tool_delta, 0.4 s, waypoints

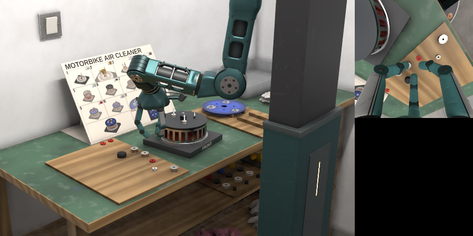R -75 642 1548, 1 100 1, -46 1 -89, 25, tips 0 -21 152, 18 10 152, -18 10 152. Base. Camera 1541, 0 36 93, 100 0 0

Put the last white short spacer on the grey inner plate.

R542573547499500485499t500501500i500500500m500500500
